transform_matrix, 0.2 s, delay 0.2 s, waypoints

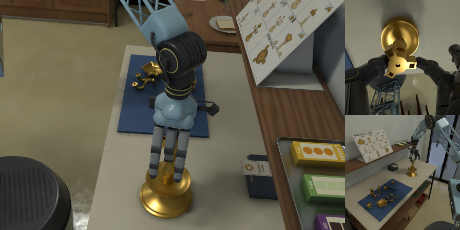R 576 -546 227, 0 0 -100, -47 -88 0, 44, tips 0 -34 175, 30 94 176, 0 33 178, -30 95 176. Camera 301 -1159 906, 31 70 -65, 94 -34 8
matrix: 0.883 -0.470 0.000 0.576 -0.470 -0.882 -0.004 -0.546 0.002 0.004 -1.000 0.227; gripper: 0.044; thumb: 0.000 -0.034 0.175; index: 0.030 0.094 0.176; middle: 0.000 0.033 0.178; ring: -0.030 0.095 0.176

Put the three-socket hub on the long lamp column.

matrix: 0.881 -0.472 -0.008 0.576 -0.472 -0.881 0.005 -0.546 -0.009 -0.001 -1.000 0.208; gripper: 0.030; thumb: 0.000 -0.002 0.163; middle: 0.000 -0.015 0.156
